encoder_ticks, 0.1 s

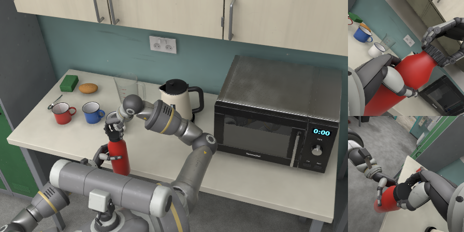R joints 93 51 -49 111 -97 88 -158, 580 -162 271, -6 5 -100, 82 57 -2, 42, tips 12 13 104, 18 69 105, 3 68 105, -11 60 102, -23 62 92. L joints 73 25 -73 101 -133 7 -76, 580 -162 185, -25 -97 0, -97 25 0, 65, tips 12 -1 105, 18 -82 106, 3 -77 105, -11 -78 102, -24 -80 90. Torso joints 217. Camera -548 60 1368, 68 -29 -67, -43 -90 -5
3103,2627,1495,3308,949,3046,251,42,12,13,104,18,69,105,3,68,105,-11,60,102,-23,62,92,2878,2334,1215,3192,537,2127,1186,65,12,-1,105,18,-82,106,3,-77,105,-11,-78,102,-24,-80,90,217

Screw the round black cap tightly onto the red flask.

3089,2632,1498,3316,944,3026,249,28,16,55,88,17,40,98,3,51,100,-11,59,102,-23,62,92,2878,2334,1215,3194,538,2127,1187,50,15,-49,94,18,-62,108,4,-64,104,-10,-71,102,-24,-76,91,218
